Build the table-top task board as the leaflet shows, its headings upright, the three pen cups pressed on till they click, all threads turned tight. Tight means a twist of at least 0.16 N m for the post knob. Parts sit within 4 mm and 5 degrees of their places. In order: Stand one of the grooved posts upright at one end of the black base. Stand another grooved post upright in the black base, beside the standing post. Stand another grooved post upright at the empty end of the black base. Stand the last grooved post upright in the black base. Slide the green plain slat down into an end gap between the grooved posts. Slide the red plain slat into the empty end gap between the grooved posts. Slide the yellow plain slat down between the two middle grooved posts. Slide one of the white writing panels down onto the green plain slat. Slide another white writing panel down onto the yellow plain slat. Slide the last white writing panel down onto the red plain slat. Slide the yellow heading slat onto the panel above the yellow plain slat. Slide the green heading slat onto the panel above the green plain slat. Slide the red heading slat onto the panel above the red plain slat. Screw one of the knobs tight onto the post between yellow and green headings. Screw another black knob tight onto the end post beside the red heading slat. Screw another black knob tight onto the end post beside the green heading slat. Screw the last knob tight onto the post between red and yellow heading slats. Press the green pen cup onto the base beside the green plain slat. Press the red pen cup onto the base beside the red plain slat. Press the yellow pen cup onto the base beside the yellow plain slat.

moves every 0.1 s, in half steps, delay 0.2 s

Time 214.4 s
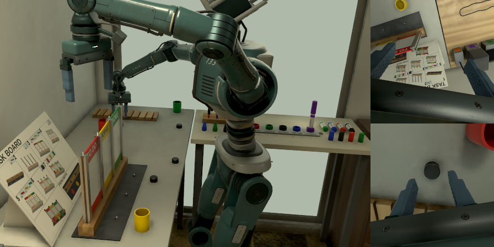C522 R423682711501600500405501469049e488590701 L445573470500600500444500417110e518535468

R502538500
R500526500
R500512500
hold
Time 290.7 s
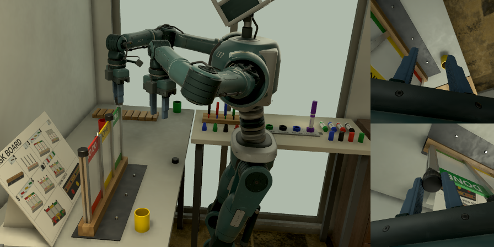C522 R441620600500600500555500416029e482567663 L482615551500600500571500429044e512567482

R500502500
R500506500502500500500
R498510498
R498510498
R500512500
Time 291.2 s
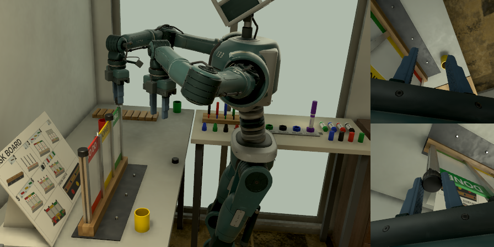C522 R441621600500600501555500416029e482568663 L482615550500600500571500429044e512567481

R500512500
R500510500
R500506500
hold
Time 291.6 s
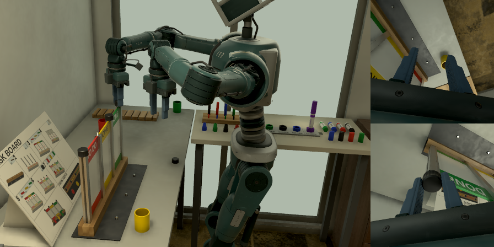C522 R441624599501600501555500416029e482569662 L482615550500600500571500429044e512567481

R500500500
hold
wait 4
R498500500500546502500
R498500500502594502500
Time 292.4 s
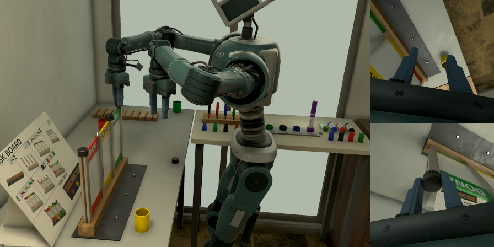C522 R441624599500600501555500416029e482569662 L482615550500600500571500429044e512567481

R498500500502610502500
R500500500502610502500
R500500500502610502500
R500500500502612502500
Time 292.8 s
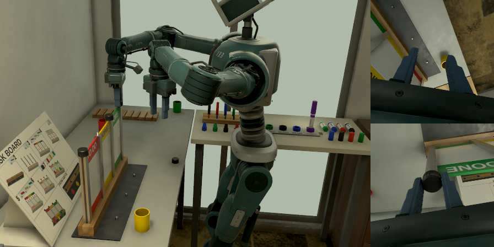C522 R440624599500600501492501400029e482568662 L482615550500600500571500429044e512567481

R500500500502612502500
R500500500502612500500
R500500500502610500500e506484497
R500500500502610500500
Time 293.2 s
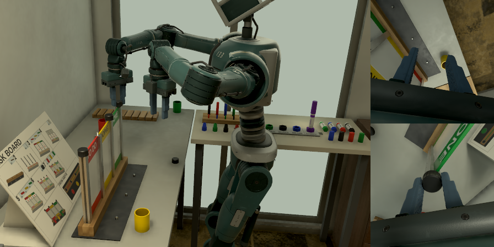C522 R440624599500600501419501441029e482567662 L482615550500600500571500429044e512567481

R502500500500612500500
R502500500500612500500
R500500500500612500500
R500500498500612500500
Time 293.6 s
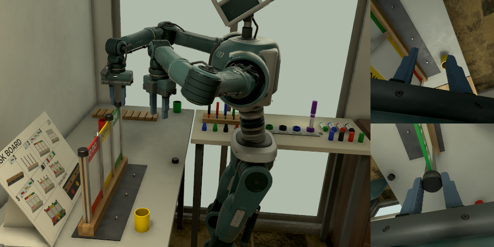C522 R441624599501600501402500521029e483564661 L482615550500600500571500429044e512567481

R500500498500610500500
R500500500498612500500
R500500500498612500500
R500500498498610500500e505480495
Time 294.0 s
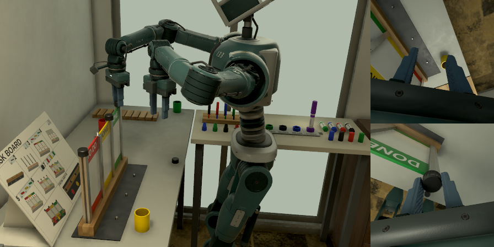C522 R440624599501600501451499587029e483562660 L482615550500600500571500429044e512567481

R500500498498612500500
R500500498498612500500
R500500498498610500500
R500500498498612500500
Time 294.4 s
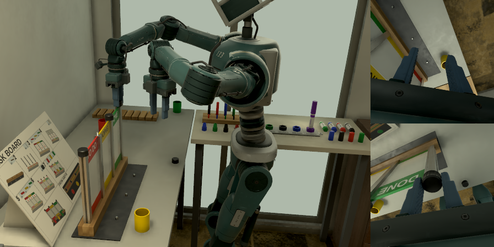C522 R441624600501600501534499594029e484558659 L482615550500600500571500429044e512567481

R500500498498612500500
R500500498500612500500
R498500498500612500500
R498500500500604502500
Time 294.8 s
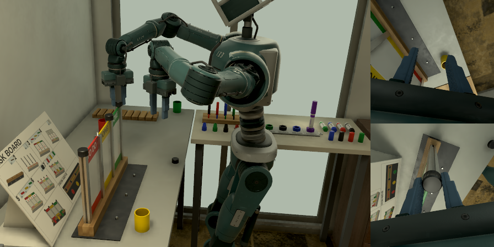C522 R441624599501600500593499537029e486555658 L482615550500600500571500429044e512567481

R500500500498564502500
hold
hold
hold
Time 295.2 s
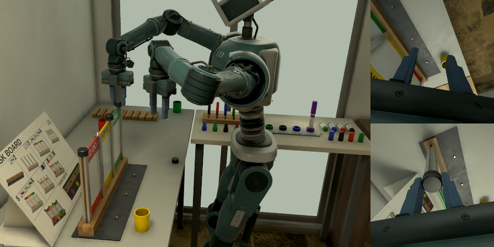C522 R441624599500600500597500478029e487552656 L482615550500600500571500429044e512567481

R498500498500452500510
R498500500500404500507
R500500500500388500500
R500500500500388500500
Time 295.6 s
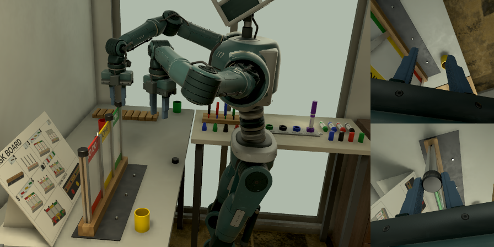C522 R440624599500600501600500502034e486553656 L482615550500600500571500429044e512567481

R500500500498386500500
R500500502498386500500e495510509
R500500502500386500500
R500500500500388500500
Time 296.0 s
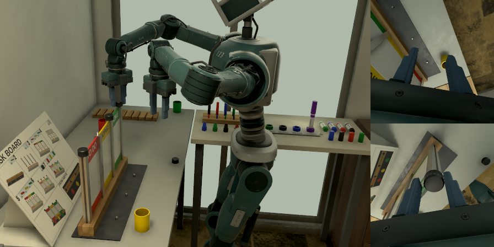C522 R441624599501600500563500578036e485557659 L482615550500600500571500429044e512567481

R500502498498388500500
R500500500498386500500
R500500502500386500500
R500500500500386500500
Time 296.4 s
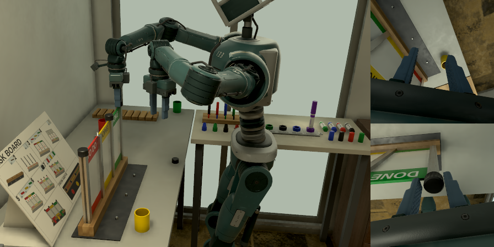C522 R440624599501600500482500598036e484560660 L482615550500600500571500430044e512567481

R500500500500386500500
R500500500500388500500
R500500500500388500500
R500502500500386500500
